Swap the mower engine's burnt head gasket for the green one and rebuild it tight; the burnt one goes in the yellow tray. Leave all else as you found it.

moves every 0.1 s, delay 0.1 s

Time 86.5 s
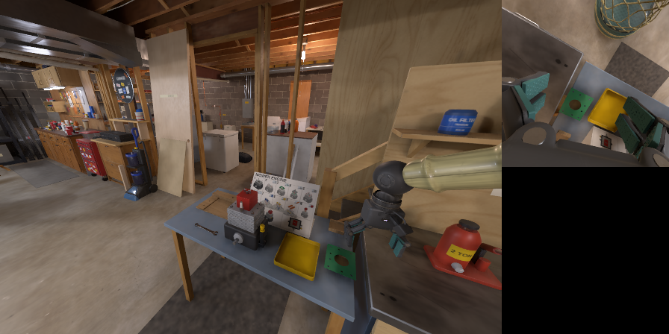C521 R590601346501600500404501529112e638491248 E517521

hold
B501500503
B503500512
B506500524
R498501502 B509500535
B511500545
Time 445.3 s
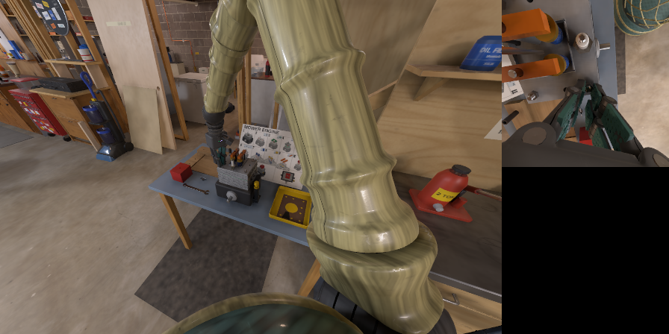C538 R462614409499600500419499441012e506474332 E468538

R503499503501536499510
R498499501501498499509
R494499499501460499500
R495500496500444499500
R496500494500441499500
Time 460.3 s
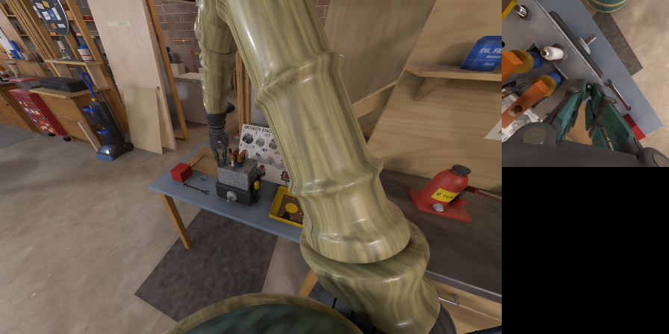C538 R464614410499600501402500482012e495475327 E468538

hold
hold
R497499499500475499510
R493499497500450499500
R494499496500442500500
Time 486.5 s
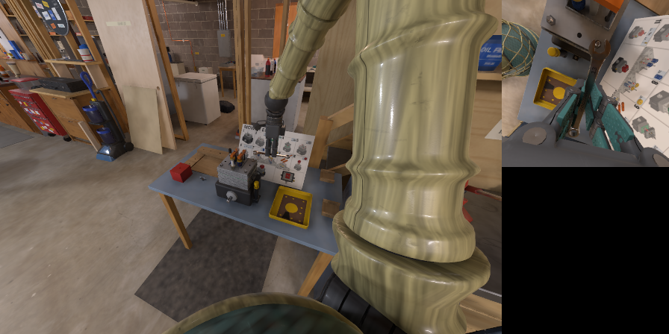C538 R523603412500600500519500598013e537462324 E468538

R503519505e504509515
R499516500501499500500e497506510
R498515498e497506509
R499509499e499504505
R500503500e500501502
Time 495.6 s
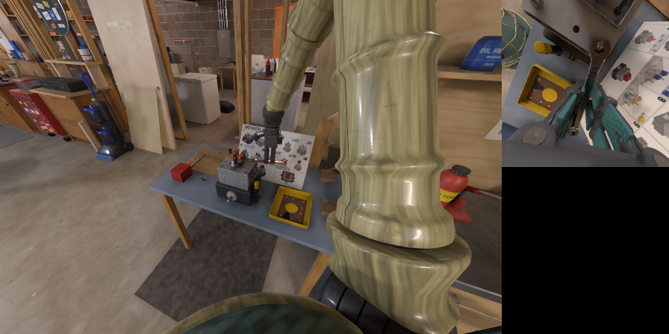C538 R521614413500600501512499599013e535468333 E468538

R498500500
hold
hold
R499500495500506500500
R498499489500512500500
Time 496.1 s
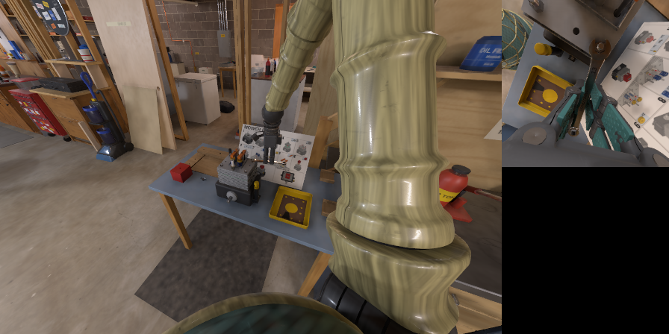C538 R520614413500600500513500599013e534468333 E468538

R497499487500516500500
R495499485499518500500
R494498485499519500500
R493498485499519500500
R492498485499519500500e483498491
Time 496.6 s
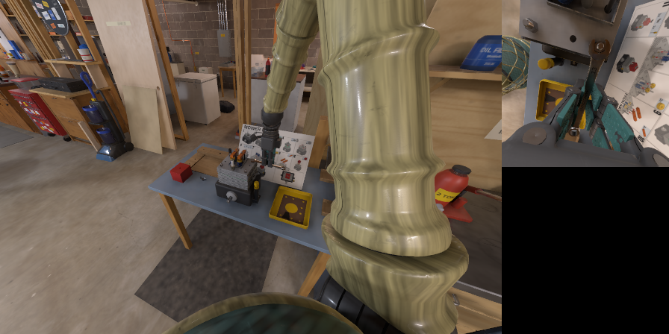C538 R519614408500600501539499592013e526466328 E468538

R491498486499520500500
R489498485498521501500
R488498485498521501500
R489498489499515501500
R491498492499510501500
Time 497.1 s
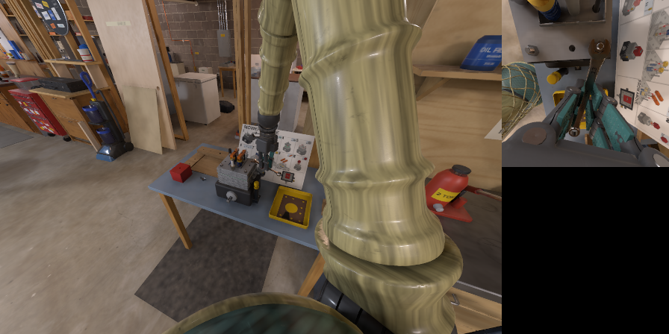C538 R516614402501600502568498573013e515465323 E468538

R492498493498508501500
R492498493498508502500
R492498493499508502500
R491498493499509501500
R488498492499513501500
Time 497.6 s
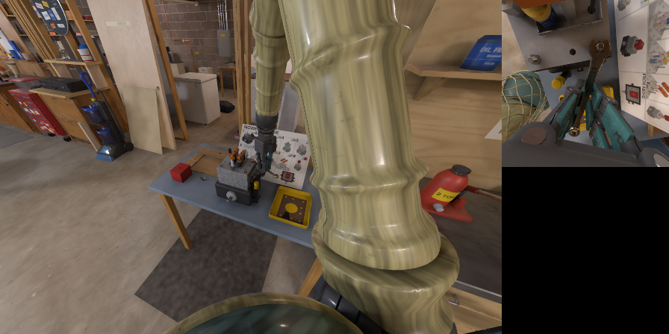C538 R514614400501600502576498564013e511465321 E468538

R484498491499518502500
R482497491499521502500
R483497492499519502500
R486497494499513502500
hold
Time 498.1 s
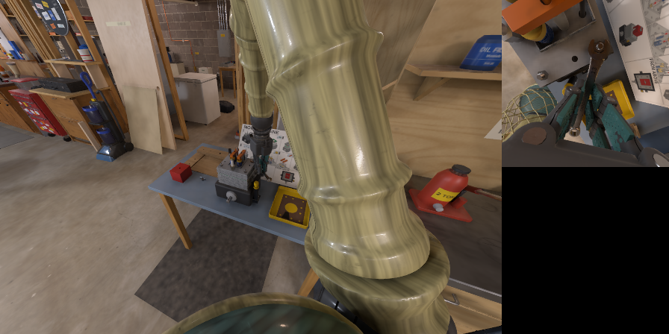C538 R510615398502600501591498542013e500467317 E468538

hold
hold
R497498500499499502500e512497503
R500498501499497502500
R501498502500497502500
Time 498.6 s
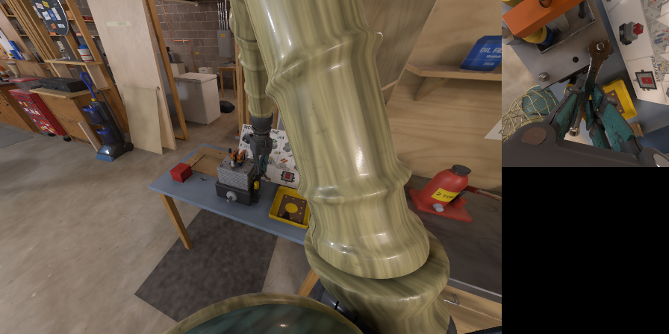C538 R510614398502600500591498541013e501467318 E468538

R501498500
R505498494
R510496488
R508480490500499500500
R501462496500495500500
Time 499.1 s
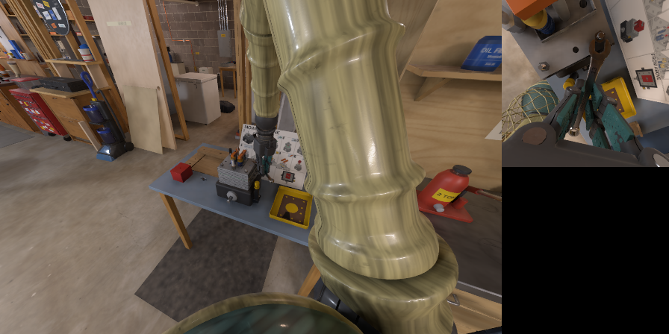C538 R513613395500600501590500543013e505465317 E468538

R492453497500480500500e516482470
R485453496500463499500e530480473
R482462497500456500500e535484481
R480474497499456500500e536489490
R483486496499456500500
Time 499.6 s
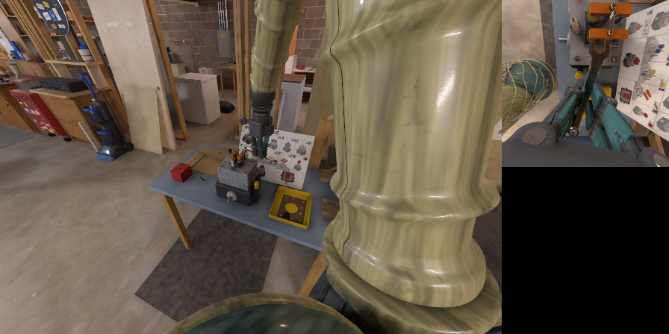C538 R508592394500600501561499579013e516456302 E468538

R487494497500456500500
R488497497500456501500
R488498497500456501500e541502514
R486499497500456500500e540504516
R486499497500456500500
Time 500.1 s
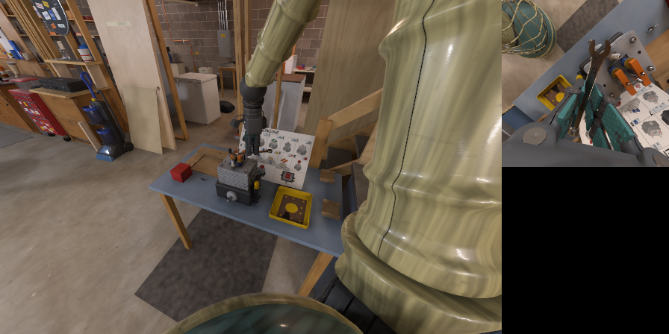C538 R499587392500600500472500596013e536454305 E468538

R486499497500457501500
R486500497500457501500
R488500497500456500500e534512522
R488500497500456500500e535514524
R485500496499456501500e529515524
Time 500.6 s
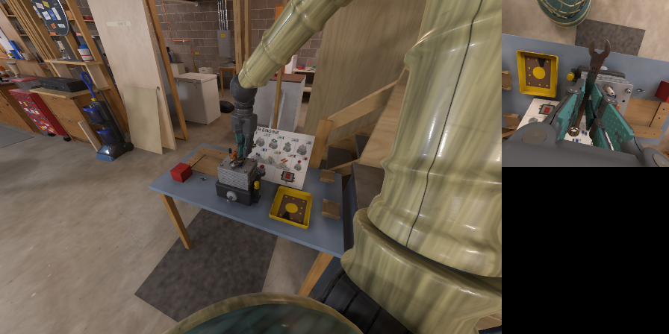C538 R492587390500600500409500542013e555458315 E468538

R480500495500456501500e522517524
R476501495500456500500e516518525
R475503495500456500500e512519527
R481503496500457501500e515520527
R488503496500457501500e519521526
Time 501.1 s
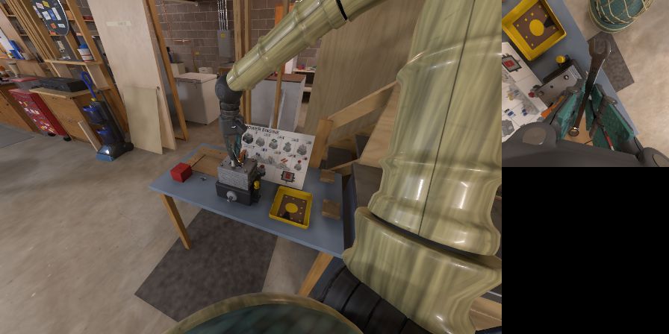C538 R481588388500600499408500460013e566467329 E468538

R490503497500456501500e518522525
R489503497500456500500e514523524
R487504497500456500500e511523524
R486504497500456501500e508522523
R486504497500456501500e505521522
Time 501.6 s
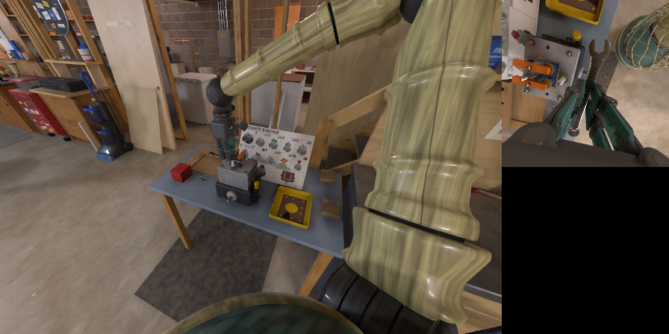C538 R475590386501600500461500408013e574479342 E468538

R486504496500456501500e503521521
R486505496500456501500e502521520
R487505497501456500500e501521519
R488505497501456500500e500521518
R488505497500456501500
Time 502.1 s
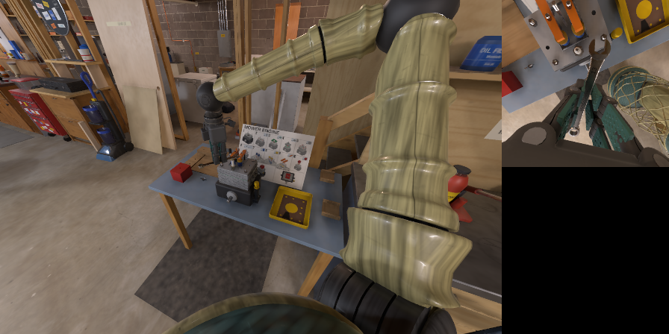C538 R467592385501600501551500414013e575491354 E468538

R487508497500458501500
R486514496500462500500
R487526496500472500500e487518517
R490535498500483500500e487518517
R495532499500492501500e490513512
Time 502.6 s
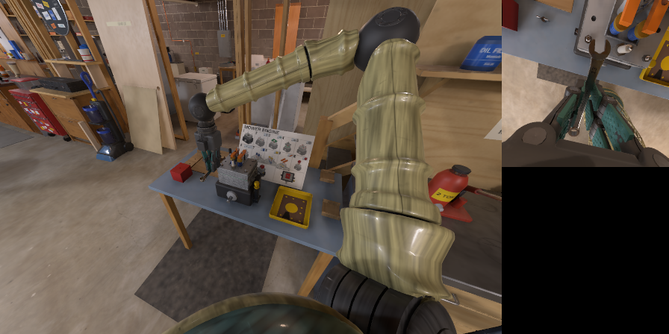C538 R460602383501600500593500464013e572500363 E468538

R498523499e494508507
R500517499e496506505
R500515499500500500500e496506504
R500509500e497504503
Re499501501
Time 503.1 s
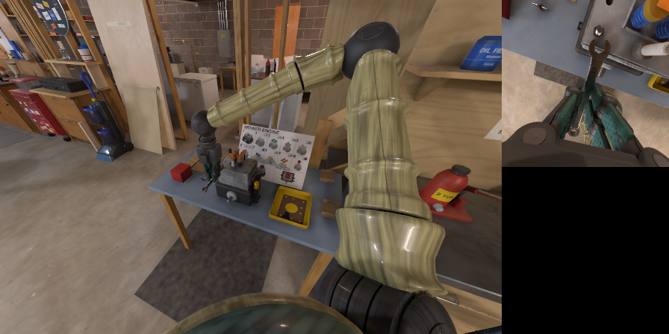C538 R459613383500600500595500469013e568505367 E468538

hold
hold
hold
R500500501
R500500501
R500500502
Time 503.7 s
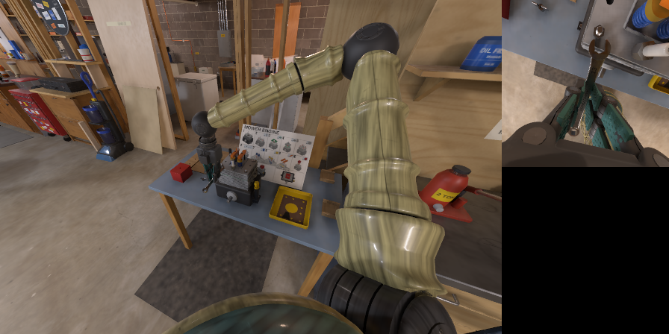C538 R459614383500600500595500469013e568506368 E468538

R500500503
R500501503
R500501504
R499500504501500500500
R498500504
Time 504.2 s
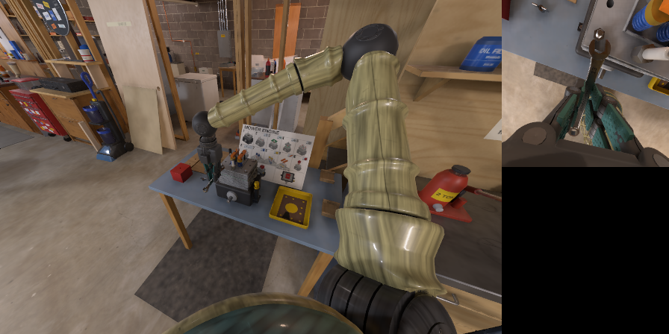C538 R459614384500600500595500469013e568506368 E468538

R498501504
R498501502
R498500502500501500500
R498500503500502500500
R498501504500503500500
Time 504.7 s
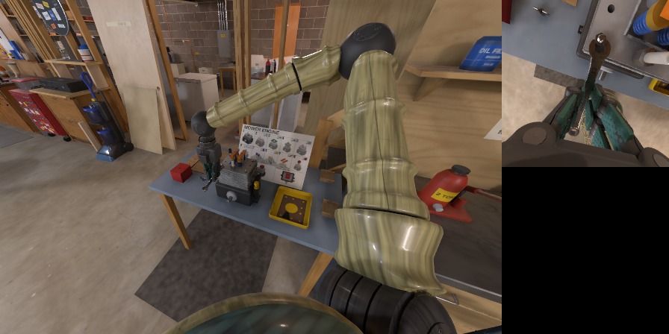C538 R458614385500600501595500468013e566506368 E468538

R498501504500503500500
R499501504500502500500
R500500504
R500500503
R500501503500501500500
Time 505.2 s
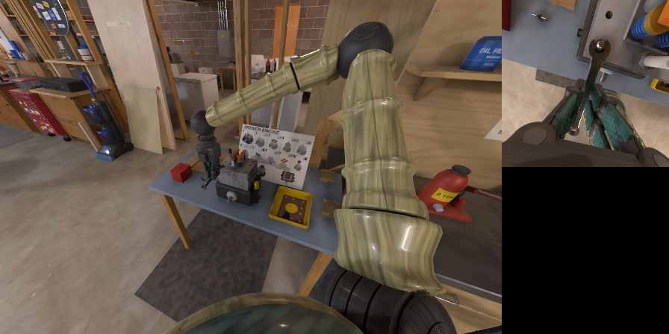C538 R458614387500600501593500463013e565506368 E468538

hold
hold
hold
R495500503500507500500
R490499504500515500500
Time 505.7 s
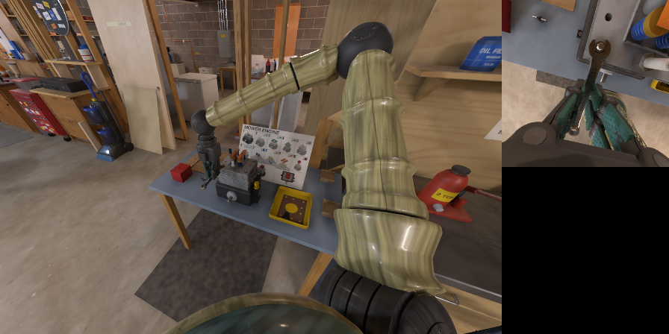C538 R458614388500600501593500462013e565506368 E468538

R488499506500518500500
R488499507500518501500e486496499
R489499508501518500500e486497499
R490500508501518500500
R490499509501518500500
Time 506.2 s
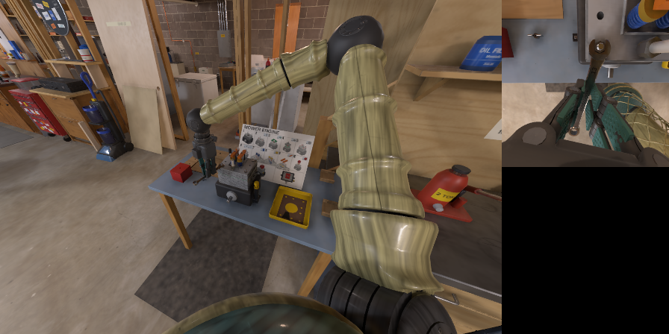C538 R452614391500600500576500435013e557503367 E468538

R491499510501518500500
R491499511501518500500
R492500512501518500500
R493500513501518500500
R493500514502519500500e488496498
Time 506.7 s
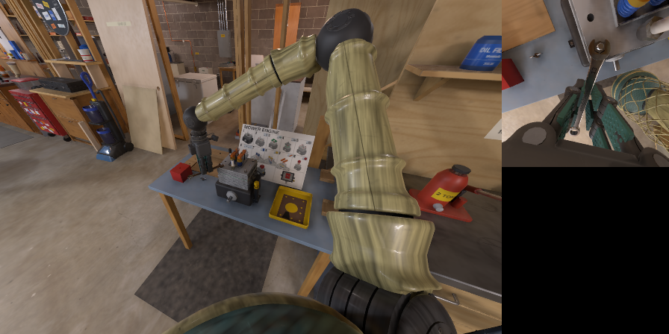C538 R448614396500600499550499413013e550500367 E468538

R494500515502520500500
R495499515502519500500
R496499515502518500500
R497499516502518500500
R498499516502519500500
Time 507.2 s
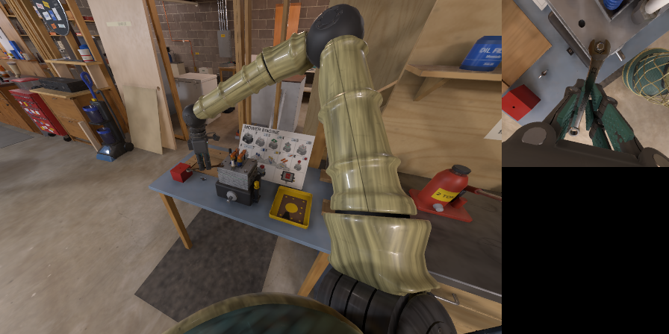C538 R446614401500600499521499402013e545499366 E468538

R499499518502520500500e492496497
R500499517502519500500e493497498
R502499518502520500500e492495497
R503499518502519500500e492495496
R504499518502519500500e493495496
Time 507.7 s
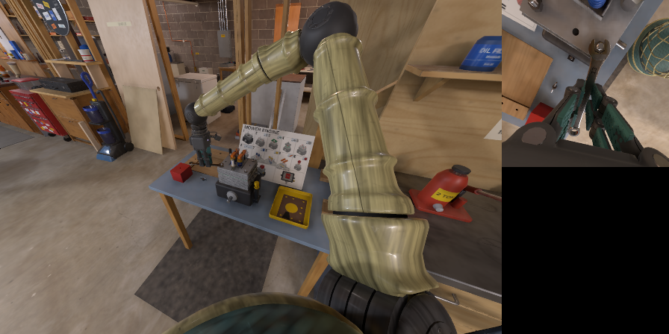C538 R445614408500600498483498401013e541498365 E468538

R505499518502519499500e493495495
R507499517503519499500e493494495
R508499517503519499500
R509499517502520499500
R511499518502522499500
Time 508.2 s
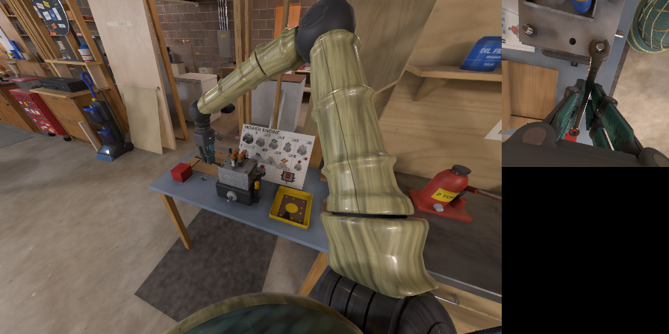C538 R447614414499600498453498412013e539497364 E468538

R512499516502520499500
R514499516502522498500
R513499514502519498500e495493494
R511499511502512498500e497495496
R508499508502506498500e496496497
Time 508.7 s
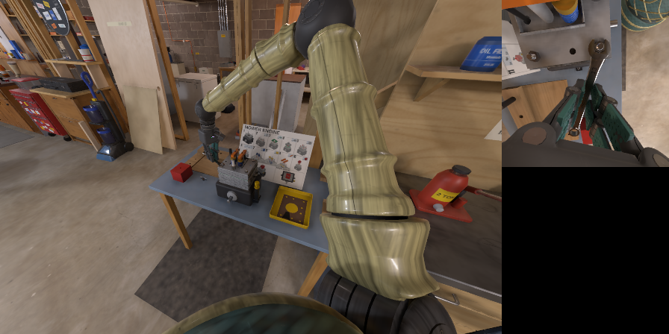C538 R452614420498600499426498433013e538494362 E468538

Re496497497
hold
R506499506
R502499503502500498500
R499499500502497498500
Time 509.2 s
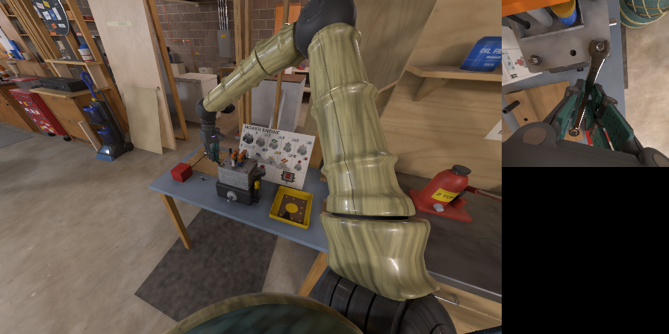C538 R452614420499600499424498435013e538494362 E468538

R499499500
R499499501501498499500
R492499505
R486496509
R487482507
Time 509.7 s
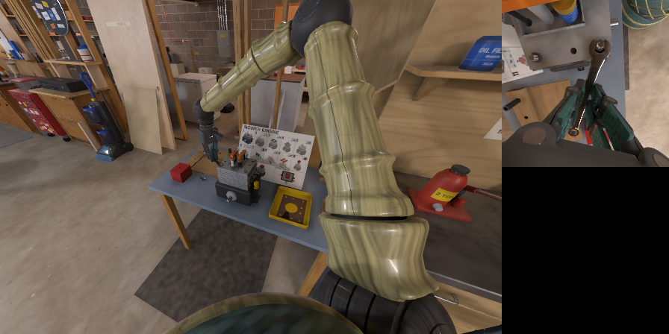C538 R449614420500600500425500434013e534494362 E468538

R489468500500497500500e501493494
R477478491500488500500e493500499
R463502488500479500500e479511506
R461531490500480500500e472520512
R469547492500484500500e473526515
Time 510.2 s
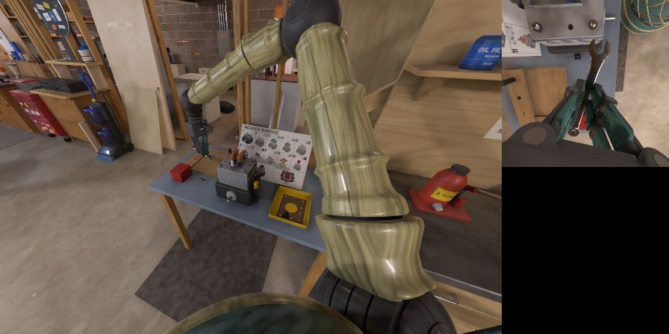C538 R437606420500600500438501422013e528495362 E468538

R476552492500487501500e474529516
R478553492501488501500e475530515
R480552494501490500500e476530513
R484548495500492500500
R491540497500495501500
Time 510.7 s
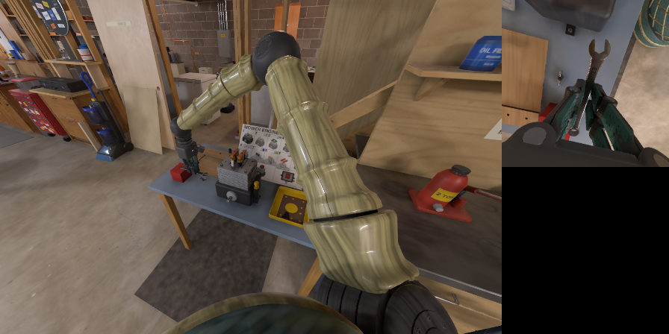C538 R424631415501600500458501409013e513511369 E468538

R498533498
R500530499
R500530500
R500530500e493518506
R500528500e494518506
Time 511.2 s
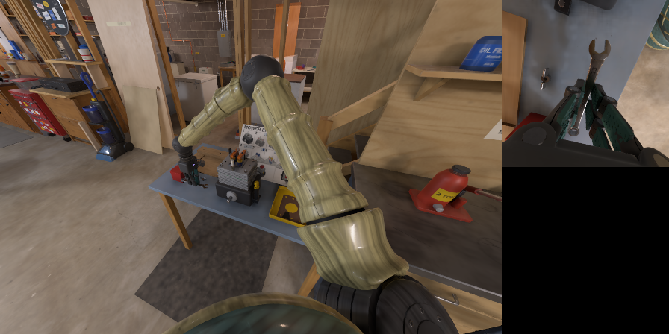C538 R421654414500600500464500407013e506521373 E468538

R501517500e496510503
Re498502501
hold
hold
hold
